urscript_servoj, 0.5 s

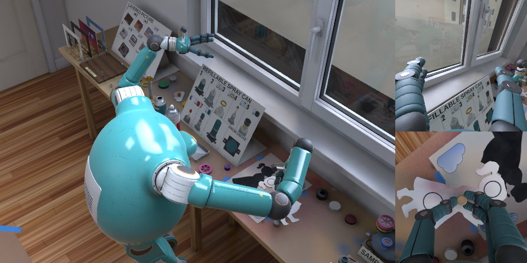R joints 73 42 -55 78 84 -99 -27, 489 -158 88, -25 6 -97, 26 97 -1, 9, tips 0 -14 145, 12 13 146, -12 11 146. L joints 9 52 51 127 -91 60 -96, 433 404 444, 91 -41 -7, -41 -91 4, 126, tips 0 75 145, 12 -74 147, -12 -74 147. Torso joints 465. Base. Camera -293 -1191 1562, 28 68 -68, 92 -39 -1
servoj([1.2818, 0.7377, -0.9555, 1.3653, 1.4710, -1.7343, -0.4756]) # right
rq_move(237) # right
set_thumb([0.000, -0.014, 0.145]) # right
set_index([0.012, 0.013, 0.146]) # right
set_middle([-0.012, 0.011, 0.146]) # right
servoj([0.1583, 0.9151, 0.8862, 2.2197, -1.5880, 1.0430, -1.6743]) # left
rq_move(0) # left
set_thumb([0.000, 0.075, 0.145]) # left
set_index([0.012, -0.074, 0.147]) # left
set_middle([-0.012, -0.074, 0.147]) # left
set_torso([0.465])
set_base([0.000, 0.000, 0.0000])

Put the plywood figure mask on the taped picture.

servoj([1.2487, 0.6884, -0.9077, 1.4265, 1.4483, -1.6592, -0.0273]) # right
rq_move(255) # right
set_thumb([0.000, -0.004, 0.140]) # right
set_index([0.012, 0.003, 0.142]) # right
set_middle([-0.012, 0.004, 0.143]) # right
